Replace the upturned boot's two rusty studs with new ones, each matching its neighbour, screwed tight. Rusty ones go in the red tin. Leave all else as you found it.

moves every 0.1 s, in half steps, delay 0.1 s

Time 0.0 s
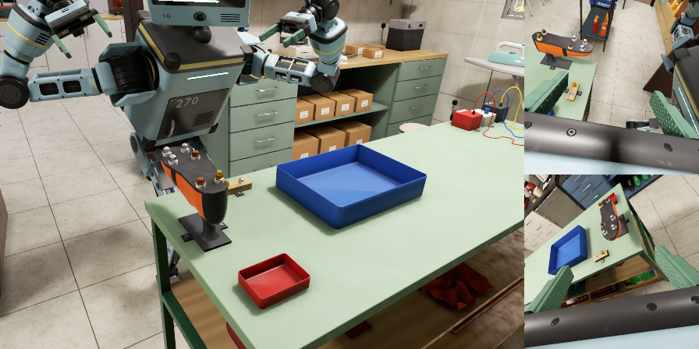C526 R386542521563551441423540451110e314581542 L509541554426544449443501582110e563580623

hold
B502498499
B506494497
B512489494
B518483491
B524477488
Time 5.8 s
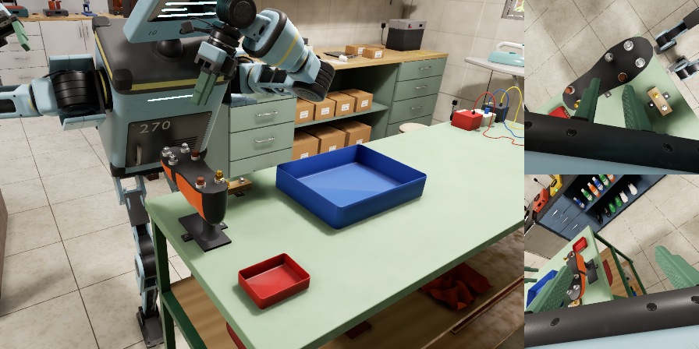C526 R361542463552551431415540465110e294581495 L465567469466593484528526592030e535557515

L489548499504524473500e477474488
L492550499504524473500e479474491
L494552500505526475500e475474489
L500548500508526475500e478484490
L501542502507526478500e477486488
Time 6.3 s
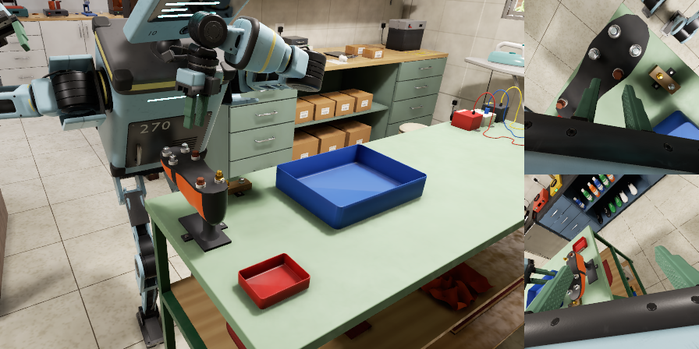C526 R361542463552550431415540465110e294581495 L463582469490599495556510582030e529551512

L501536502507524481500e478478493
L501524502505520488500
L500514500502522493500
L500506500500554497500
L500502500500590500500
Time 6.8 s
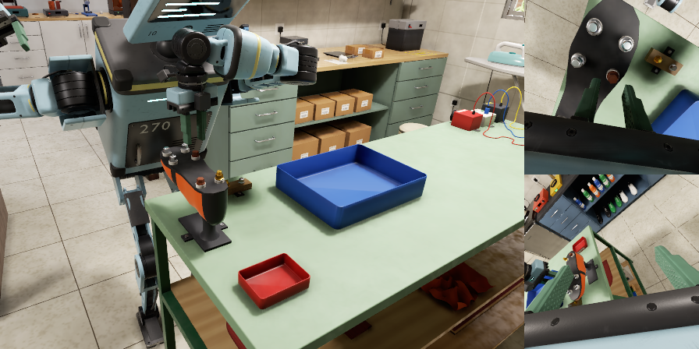C526 R361542463552550431415540465110e294581495 L463588469500600500574500567030e525550510

L500500500500608500500
L500502500500612500500e502518496
L500500500500612500500
L500500500500604500500
L500500500500566500500
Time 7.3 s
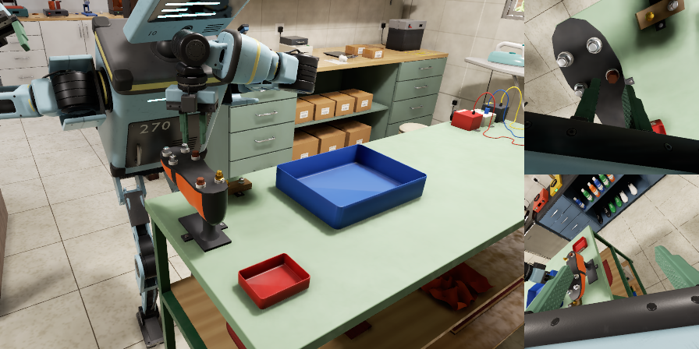C526 R361542463552551431415540465110e294581495 L463588469500600500597500474030e525555508

hold
hold
L500500500500500500500
hold
hold
L501510502e503494503
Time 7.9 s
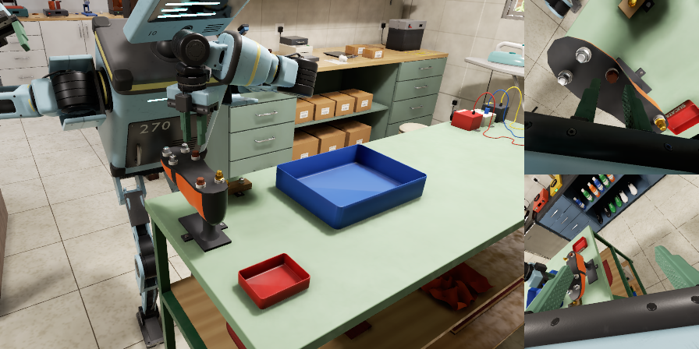C526 R361542463552550431415540465110e294581495 L463588469500600500590500456030e525556508

L501520502e509492508
L501526502e509492508
L501526502e505500503
L500524500e503506500
L500520500
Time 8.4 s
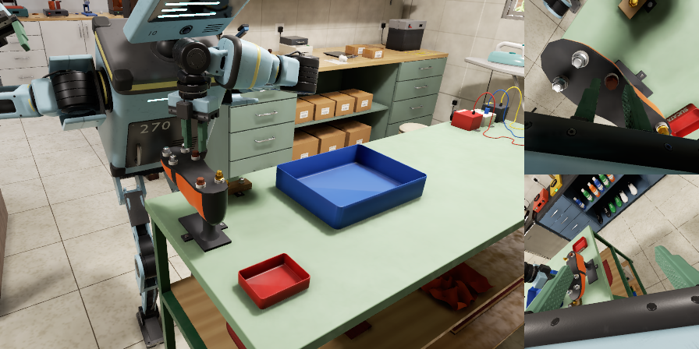C526 R361542463552551431415540465110e294581495 L463594469500600500590500456030e527555509

L500512500
hold
hold
L500500500500502500470
hold
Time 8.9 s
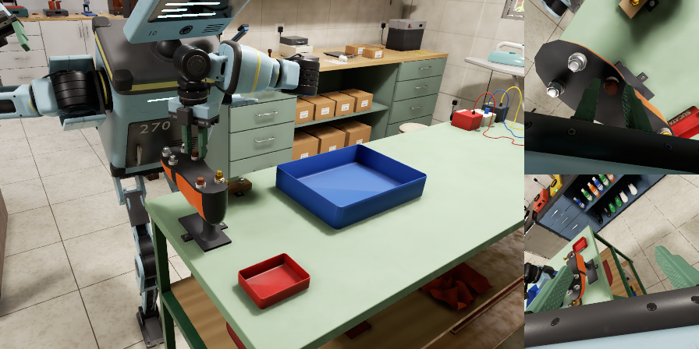C526 R361542463552550431415540465110e294581495 L463596469500600500590500456030e527556509

L500500500500500500500
hold
hold
hold
L502498499500466500500
L502498499500428500500
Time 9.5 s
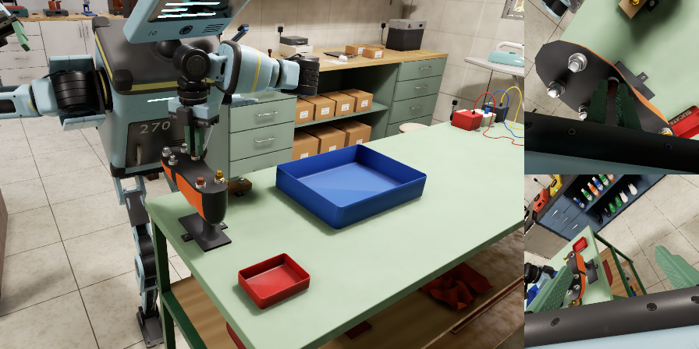C526 R361542463552550431415540465110e294581495 L463596469500600500591500458013e527556509

L502498499500404500500
L502498499500392500500
L502498499500390500500e501478507
L502498499500390500500
L502498499499388498500
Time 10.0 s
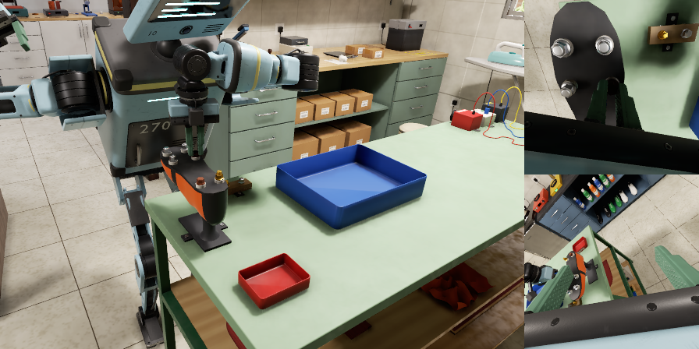C526 R361542463552550431415540465110e294581495 L463596469500600500582500557013e527551510

L502498499499388498500e498476507
L502498499500388500500
L502498499500388500500e499470511
L502498499499388498500
L502498499499388498500
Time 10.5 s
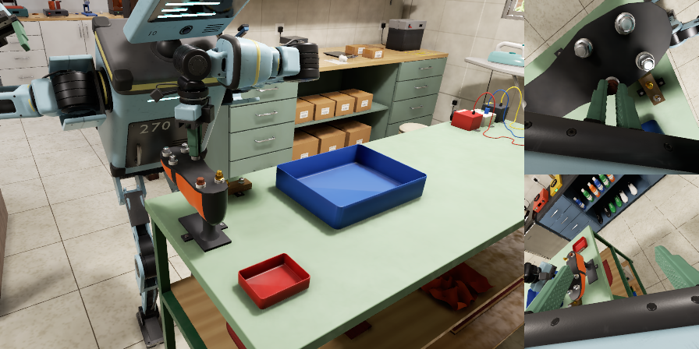C526 R361542463552550431415540465110e294581495 L463596470500600500492500600013e526545512

L500498497500388500500
L500498497500390500500e492470509
L502498496499388498500
L502498496499388498500
L502498496499388498500
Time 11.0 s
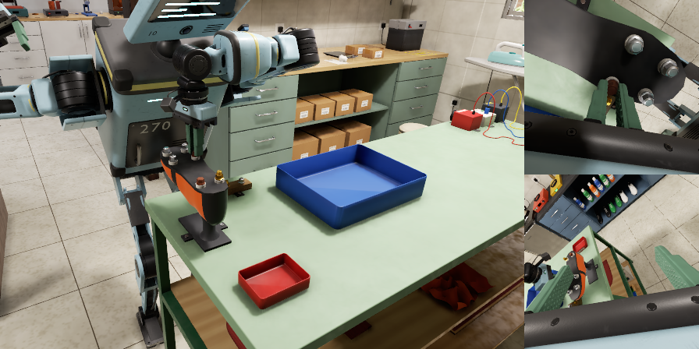C526 R361542463552550431415540465110e294581495 L463596470500600501415499552013e525538515

L502498496499388498500e488464513
L505498496499388498500
L505498496499388498500
L505498496499388498500
L505498496499388498500e477460517
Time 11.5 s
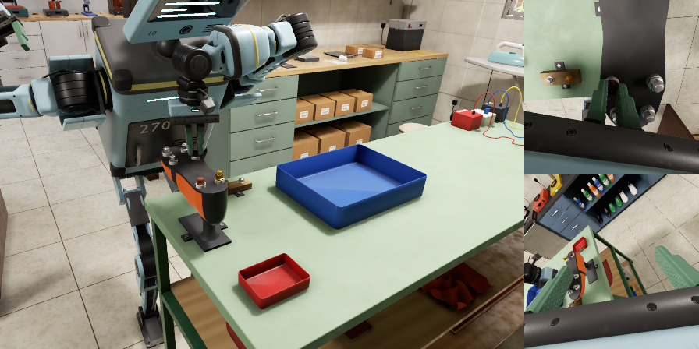C526 R361542463552550431415540465110e294581496 L463596470499600501418500443013e521529518

L506498495499388498500
L506498495499390498500
L506498495499400498500e497492503
L505498496499416498510e513520491
L505498496499450498500
